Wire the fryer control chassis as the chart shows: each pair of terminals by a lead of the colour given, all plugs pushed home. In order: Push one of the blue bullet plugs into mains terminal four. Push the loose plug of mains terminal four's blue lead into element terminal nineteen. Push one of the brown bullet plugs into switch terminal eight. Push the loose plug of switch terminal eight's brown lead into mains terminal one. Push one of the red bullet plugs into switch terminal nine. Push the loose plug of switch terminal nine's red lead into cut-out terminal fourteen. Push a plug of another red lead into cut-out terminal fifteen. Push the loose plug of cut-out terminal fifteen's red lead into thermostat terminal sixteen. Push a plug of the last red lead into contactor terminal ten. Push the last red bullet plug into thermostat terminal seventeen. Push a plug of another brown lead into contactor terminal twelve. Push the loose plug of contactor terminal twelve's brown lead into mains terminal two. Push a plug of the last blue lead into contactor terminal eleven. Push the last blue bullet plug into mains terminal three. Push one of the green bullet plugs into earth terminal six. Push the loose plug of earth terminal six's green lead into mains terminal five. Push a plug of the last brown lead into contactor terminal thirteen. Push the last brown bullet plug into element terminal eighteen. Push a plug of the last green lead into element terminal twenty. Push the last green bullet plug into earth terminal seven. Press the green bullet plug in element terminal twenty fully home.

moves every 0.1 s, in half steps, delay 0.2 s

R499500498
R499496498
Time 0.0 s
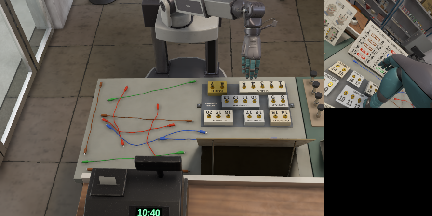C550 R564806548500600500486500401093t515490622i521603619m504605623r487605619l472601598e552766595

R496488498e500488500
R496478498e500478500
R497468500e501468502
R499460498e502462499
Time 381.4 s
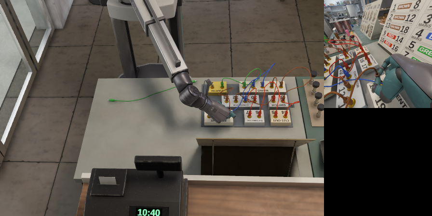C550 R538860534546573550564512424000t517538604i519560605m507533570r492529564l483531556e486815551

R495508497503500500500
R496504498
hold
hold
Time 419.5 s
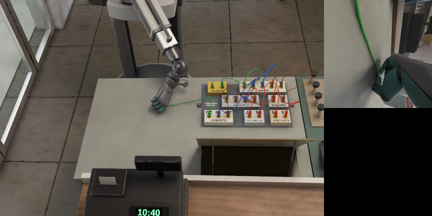C550 R452874559427568502497499400000t517540602i518562603m507534582r492530574l483531565e476826606

R498496501m500499496r500499496l501500497
R500488500t501509495m500499496r500499496
R502480499t500506496i501493497m500499496r500499496l500501498
R502478499t500503498i500497499m500499496r500499496
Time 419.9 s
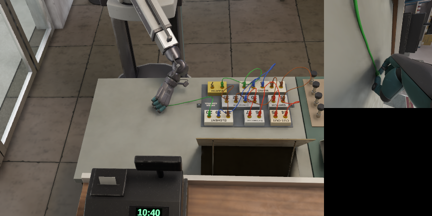C550 R452873560427568502497500400000t518540603i519561604m507533577r492529570l484530560e477826606

Rm500500496r500500496l500501498
hold
R499500498i501495498m500501498
hold
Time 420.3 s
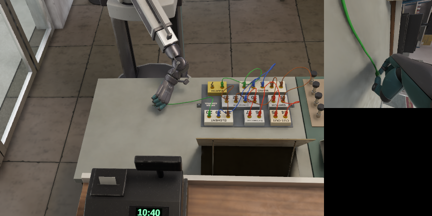C550 R452870560427568502497500400000t518539603i518562604m507532572r492528566l483531557e477822606

R502492499499500498500r500501498
R506472501498498494500
R513450503498498488500
R519432505502500477500
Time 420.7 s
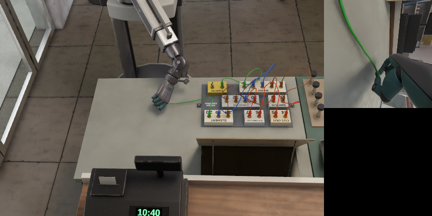C550 R453869560427568502497500400000t518539603i519561605m507533570r492528565l483531557e477822606

R524424504509500470500
R524422504510500465500t501505497r500500498
R528430500509498464500t501507497i501494497
R539440494509494464500t501508496i501493496
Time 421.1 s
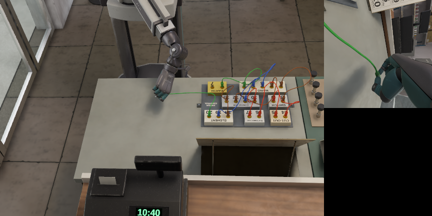C550 R458856561438579503498502400000t518539603i519561605m507533570r492529565l483531557e475806608

R548450492510490465500t501509495i502492495
R551462496512488467500t501509494i502491495
R554472502512486467500t501511493i502490494
R556480508513484466500
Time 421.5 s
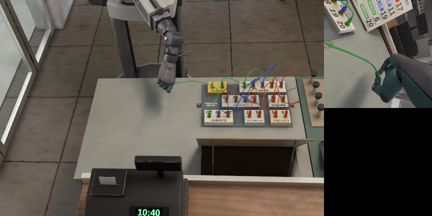C550 R469841560464593508505511401000t518539603i519561604m507533570r492529564l483531557e472789606

R554488512514482467500
R551494515513482469500
R552498519513482469500
R552502522513482469500
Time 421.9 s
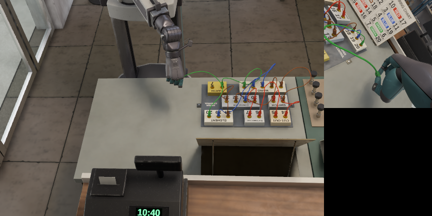C550 R482837563486598515521517404000t518540603i519561604m507533570r492529564l483531557e470782605

R552504522512482467500
R552504525512482467500
R553504529512482467500
R554506531510484465500
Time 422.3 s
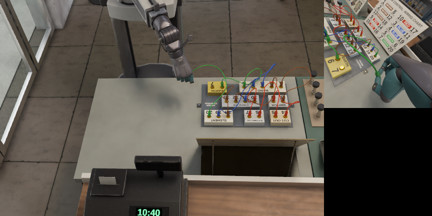C550 R496837568507597522539518410000t518540603i519561604m507533570r492529564l483531557e468782604

R555510529510484465500
R561516527513484466500
R563526523513484466500
R561546520516486466500
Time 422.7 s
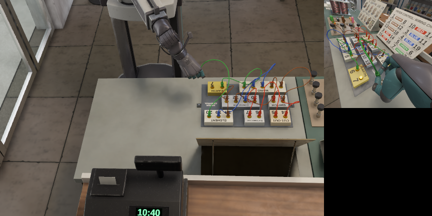C550 R507838575525592530552514416000t518540603i519561604m507533570r492529564l483531557e468786604

R551564515517490470500
R533578509518496478500
R517580504517500486500
R506564501512500495500
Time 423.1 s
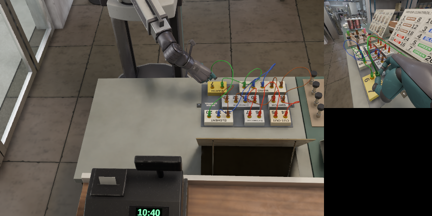C550 R521846580542580543563508423000t518540603i519561604m507533570r492529564l483531557e471800600

R500542500506500501500t502511493i501491496
R498520501504500502500t502510493i501492496
Rt502507496i501495498m500500499
Rt501505497i501497499
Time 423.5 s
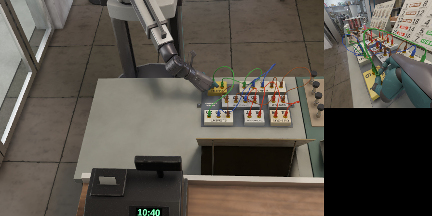C550 R524860581546573550564512424000t518540603i518561604m507533570r492529564l483531557e472813597

hold
hold
Ri500495498
hold
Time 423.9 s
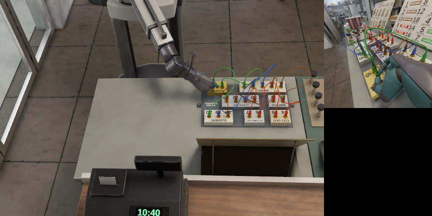C550 R524860581546573551564512424000t518540603i519562605m507532570r492529564l483531557e472814597

R496502498t501506496i501494497
R491508495503500497500
R488512495505500496500
R492512496
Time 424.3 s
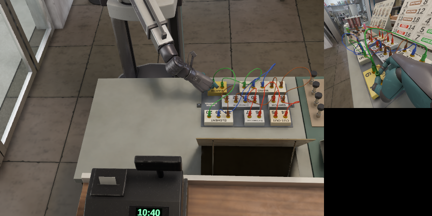C550 R524861581546573551564512424000t518540603i518562605m507532570r492529564l483531557e472814597

R497510497
R499510498
R499510498i501494497
R499508498t500508495i501493496
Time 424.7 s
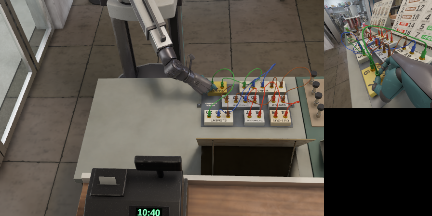C550 R523863580547571552564513424000t518540603i519562605m507532570r492529564l483531557e471817595

Rt500510494i501491496
Rt501512493
Rt501513492i502490495
Rt501514491i502488494
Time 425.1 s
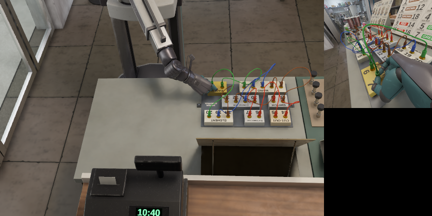C550 R523864580547571552564513424000t519539603i519561603m507532569r492529564l483531557e471818595

R499508498
R499512498
R497514500i502489495
hold
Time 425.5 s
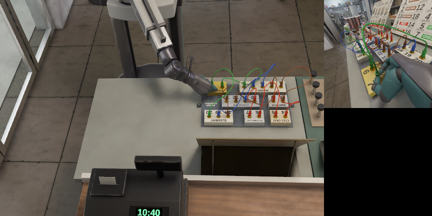C550 R523864580547571552564513424000t519539603i519560603m507532569r492529564l483531557e471818595

hold
hold
hold
R500506500t500511493i501493497
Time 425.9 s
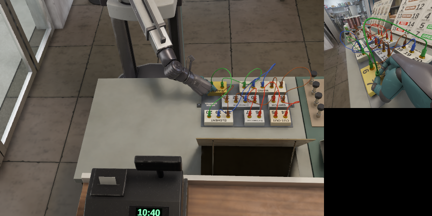C550 R523865580547571552564512424000t519539603i519560603m507532569r492529564l483531557e470819595

R501504502t500504498i500498499r500500499
R501502502t500499500i500501500r500500501
R501500502r499500500
Rt500499500i500501500r500500499
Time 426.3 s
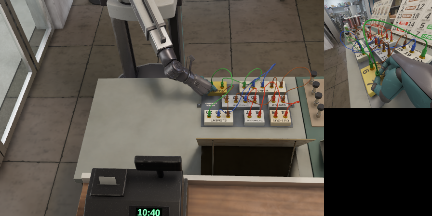C550 R523865580547571552564513424000t519539603i519560603m507532569r492529564l483531557e471818595

R498500501t500499501r500500499
Rt500497501i499503501
Rt500495500i499504501
Rt500497499i499504501
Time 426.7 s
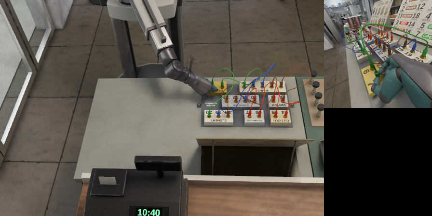C550 R523865581547571552564513424000t519537604i519562603m507532569r492529565l483531557e471818595

R499498498t498502500i500500501m499504517r499503513l499501514
R504494499t498504501i500497501
R507492499498500501500t499504501l499502511
R504496499500500500500i501496499
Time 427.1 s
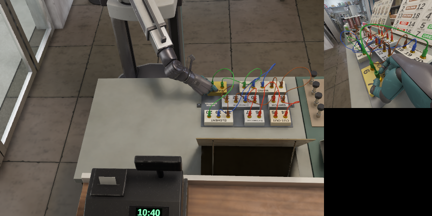C550 R523864581547571552564513424000t518535604i518565604m506534579r492530572l483531564e471818595

Rt500498500i501495499
Rt500496500
Rt501502497i501496498l501500500
Rt502514491i502489492m501499497r500499496l501499497
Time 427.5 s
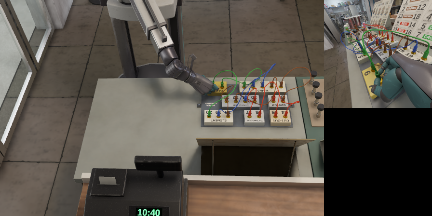C550 R524864581547571552564513424000t517535604i519560604m506536586r492532578l482532570e472817595

Rt503523485i504482486m501498496l502499496
Rt504523484i505481485m500498496r500499496
Rt504525483i505480485m500498496r500499496l502500496
Rm500498496r500499496l501499496
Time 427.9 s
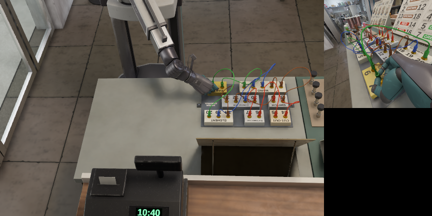C550 R524864581547571552564513424000t518536603i519558602m507535584r492531576l482531568e472818596

Rm500499496r500499496l501499496
Rt503525481i505480484m500499496r500499496l501499496
R499504498m500499496r500499496l501500497
R497512497m500499496r500499496l501500497
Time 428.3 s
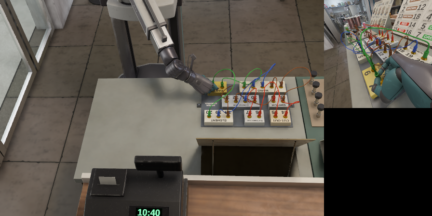C550 R524864581547571552564513424000t518537604i519558603m507533578r492530571l483530562e472817596

R495522497m500499496r500499496
R496526498
R497526500t502524481i505480483m500500497r500500496l500501499
hold
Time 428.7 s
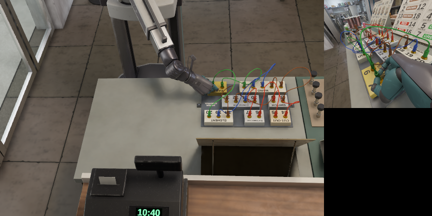C550 R524865580547571552564512424000t520537604i519557602m507532573r492528567l484530558e472819595

R498518501
Rt500524482i504480485m500501498r499500498
hold
hold
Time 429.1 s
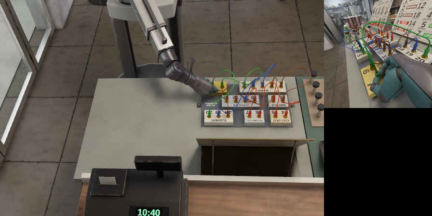C550 R524866580547571552564512424000t522537603i520557601m507532570r492529565l483531557e472820595

R498508501
R498500501
R498498501
hold
hold
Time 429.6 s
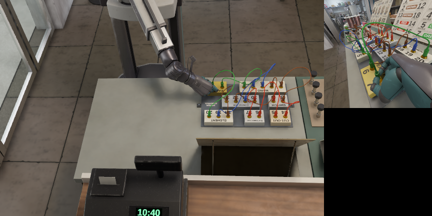C550 R524866580547572552564513424000t521537604i520557602m507533570r492528565l483531557e472819595

Rt501522483i504481486
R498504501t500511493i501491494r500500499
Rt500499500i500501500r501500500l501500500
R497502500r499500500l500500499
Rt500499500r499500500l499500500
Rt500499500i500500501l500500501
Rt500498500i500501500l501500501
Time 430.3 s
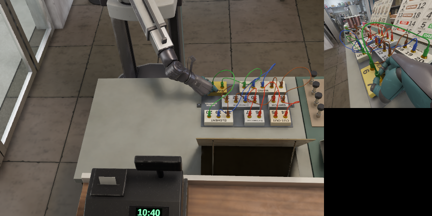C550 R524866580547572552564513424000t521536604i519559602m507533570r492528565l483531556e471819595

Rt499494500i499505502m500500503r500500502l501500502
Rt497491501i498509502m500501508r500500503l500500505
Rt498494501i498508503m500502509r500502509l500501509
Rt498499499i499503501m500502509l500500506
R493494495t499499499i500502501m500503505r500502506l501500506
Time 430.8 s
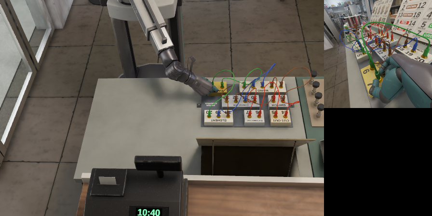C550 R524866580547572552564513424004t519530605i518564604m507533573r491528567l482531559e471819595

R483480486499502498500t499498499i500502500m500501503r500501503l500500505
R472464479497504497500m499501503r500501503l500501502
R462444477496500498500l500501502
R454430479496496498500m500501503l500501502
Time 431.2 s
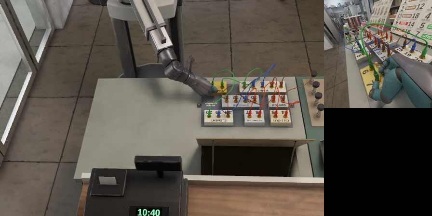C550 R522864579547572551564512424011t517527604i518569605m507536582r492531576l483531567e470818594

R443428490499494498500l500501503
R435432500502492499500m500500502
R426442504503492500500
R416450505504494502500m500500501
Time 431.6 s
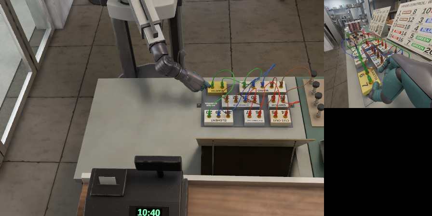C550 R512850575547572550565510425013t517525604i517570605m507536585r491531578l482532569e461806592

R410456507507496502500
R413460507
R419466505504502502500
R429472505501504502500
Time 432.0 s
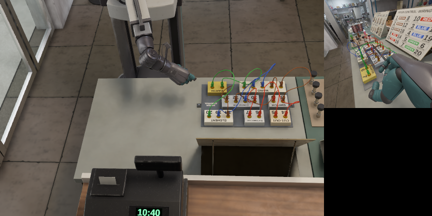C550 R495838577545571554568512427013t517525604i517570605m506536586r491532578l482532570e447796592

R444478502500506500500
R463486502500506500500
R483494501
hold
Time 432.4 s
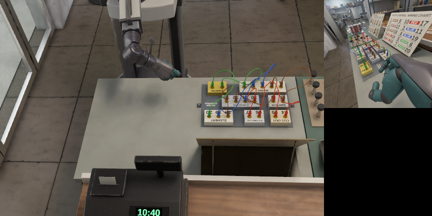C550 R481832578546571553566513426013t517525604i517570605m507536586r491532578l482532570e435791595

hold
hold
R510500481500498500500t500501500i500499500
R522500461497496500500
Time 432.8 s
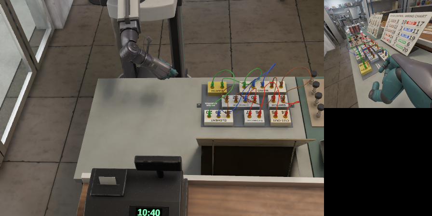C550 R478831578547571552564513425013t517525604i517570605m507536586r491532578l482532570e433790596

R534502444497496500500t501506498i501494497m500499499r500499498l500500499
R543502430497498500500t500501500i500499500m500500501r500500499l500500501
R547502422494502499500t500502500i500498500m500500501l500500501
R550502419492508499500t500507498i501492497m500499497r500499497l501500498
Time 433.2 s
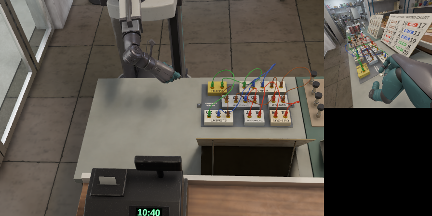C550 R482831571545572553566512426010t517527604i518568605m507536586r492531578l482532570e437790588

R550502419492514499500t500499500i500500501m500501500r499500500l500501501
R550504419492516499500t500498501r500500501
R550504419490518498500i499504502
R550506419490518498500
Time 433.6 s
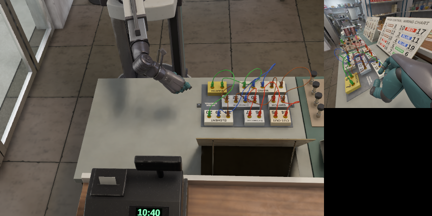C550 R494831553547574547563509423002t518532602i518563603m507535585r491531577l482532569e447791574

R545520429493520498500
R535538442496520498500
R519566466500520500500
R508586491504520502500
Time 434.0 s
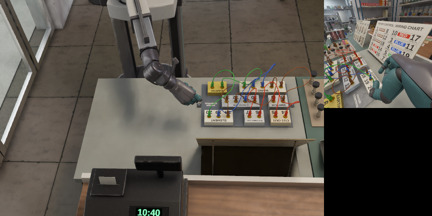C550 R505834536553576537553504415008t517528604i518567605m507537587r492531579l482533571e457793564

R514594507507516502500
R523588512507510502500
R528570515507502502500
R531552516507496502500
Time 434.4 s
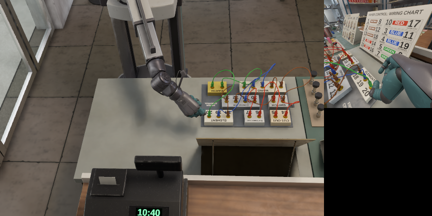C550 R509849532557576532542506409008t518528604i518567605m507537587r492531579l482533571e461808564

R523532512504496502500
R514518507
R505506503
hold
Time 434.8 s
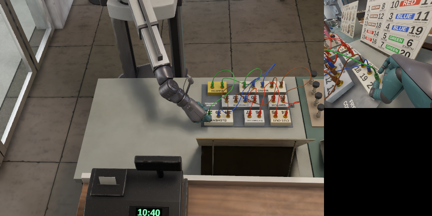C550 R516864535556575535541512410008t518528604i518567605m507537587r492531579l482533571e467817565

hold
hold
R499502498500498503500t500504500i501496499
Rt500505500i501495499
Ri501495499
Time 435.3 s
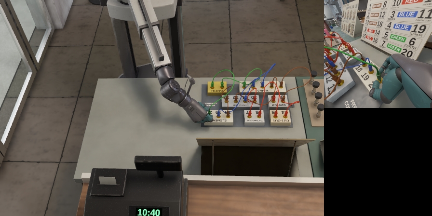C550 R517864536556575535541512410008t518528604i518567605m507537587r492531579l482533571e468818565

Ri500495499
R497500500502502499500t500502500i500496499
R497500500500502497500t500502500i500501500
Rt500503500i500501500
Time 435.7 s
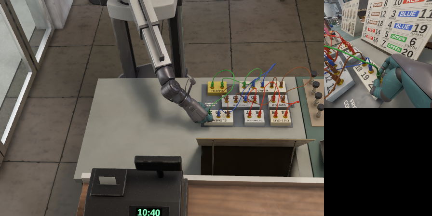C550 R517865536554576536542512410001t518533604i519561604m507537587r492531579l482533571e469818565

Rt500503500
Rt500504500
Rt501508495i502491495m500499498r500499497l501499499
Rt502516488i503483488m500498496r500499496l501499496
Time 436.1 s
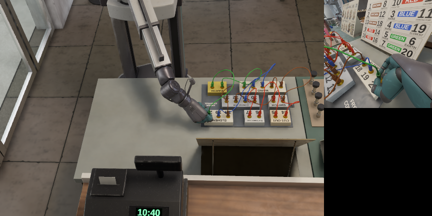C550 R517865536556575535541512410000t517536605i519562604m507537587r492531579l482533571e468818565

R499500498502500499500t503522482i505478482m500498496r500499496l502499496
Rt503522484i504479484m500498496r500499496l502499496
Rt504523483i504479484m500498496r500499496l502500496
Rm500499496r500499496l501499496
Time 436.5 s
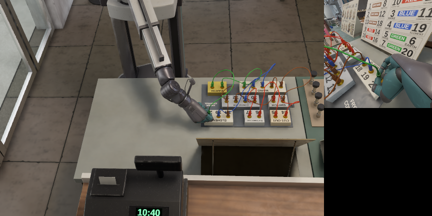C550 R517865536556575536542512410000t517538603i520558603m507535583r492530575l482532567e468819565

Rm500499496r500499496l501499496
Rm500499496r500499496l501499496
R499498498502500499500t504523482m500499496r500499496
R499502498m500499496r500499496l500500498
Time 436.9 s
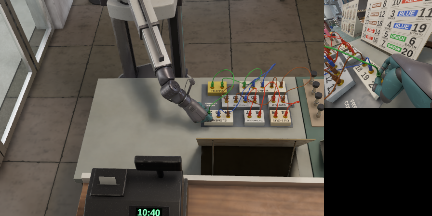C550 R517865536556575536542512410000t517538604i519559603m507534578r492529571l484530562e468819565

R497508497m500499496r500499496
R496514498
R497520500m500500497r500500497l500501499
R497522500
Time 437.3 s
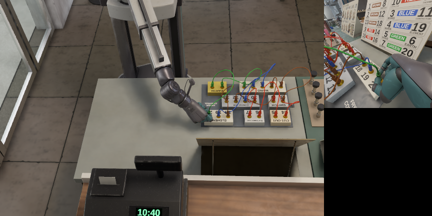C550 R517865536557574536542512410000t518538604i519558603m507532573r492528567l483530558e468819564

hold
hold
R498522501t502523483m500500499r500501498
R498524501
R498524501
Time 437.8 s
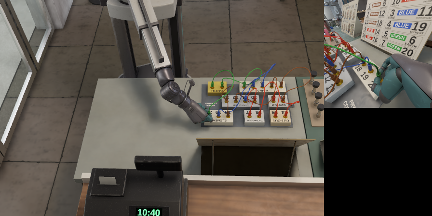C550 R517866536557574536542512410000t519537603i520558602m507532571r492528565l483531557e468820564

hold
hold
R496514501
R496506501
R498506501
